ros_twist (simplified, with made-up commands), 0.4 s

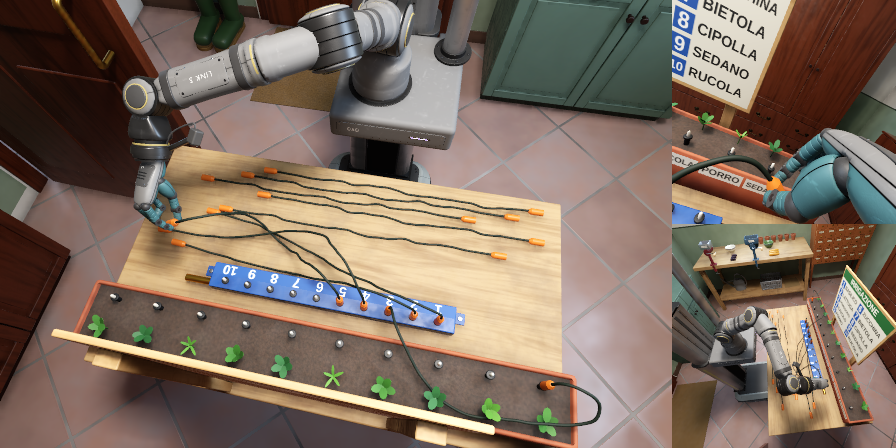R 530 -310 209, 26 29 -92, 94 -28 18, 3, tips 13 29 104, 13 50 105, 6 38 53. Base. Camera 780 77 892, -40 -12 -91, -20 98 -4

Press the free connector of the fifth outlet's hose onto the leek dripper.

twist: {linear: {x: 0.148, y: 0.068, z: -0.012}, angular: {x: 0.65, y: -0.11, z: -0.26}}
gripper: {position: 0.000}
thumb: {thumb_x: 0.000, thumb_y: 0.021, thumb_z: -0.012}
index: {index_x: 0.002, index_y: -0.024, index_z: -0.012}
middle: {middle_x: 0.000, middle_y: 0.000, middle_z: 0.000}
cmd_vel: {linear: {x: 0.000, y: 0.000}, angular: {z: 0.000}}
